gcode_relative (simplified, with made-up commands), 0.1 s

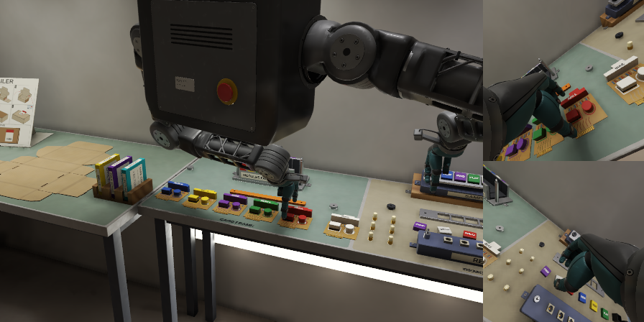R 424 -327 173, 0 0 -100, 94 35 0, 36, tips 15 21 124, 24 72 125, 6 73 125, -10 40 66. L 295 22 49, 10 3 -99, -96 -26 -10, 52, tips 15 -3 126, 21 -93 127, 5 -48 101, -10 -40 66. Base. Camera -686 -541 650, 74 55 -38, 60 -80 0

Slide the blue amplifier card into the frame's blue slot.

T2 G91 G1 X0.0 Y0.0 Z0.0 A0.0 B0.0 C0.0 S71.8
